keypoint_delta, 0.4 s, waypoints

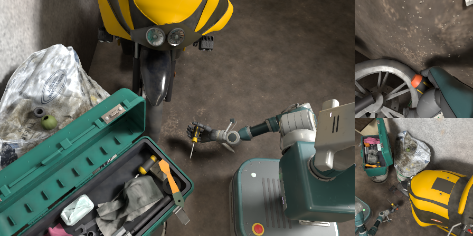R 77 1195 647, -89 -33 32, -31 94 13, 50, tips 15 15 124, 21 79 125, 4 79 126, -12 80 121, -28 82 109. Camera 1361, 0 86 50, 100 0 0

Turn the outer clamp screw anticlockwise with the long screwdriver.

R500500500498504500501496499t540529492i502530494m500523501r499513500l499504499
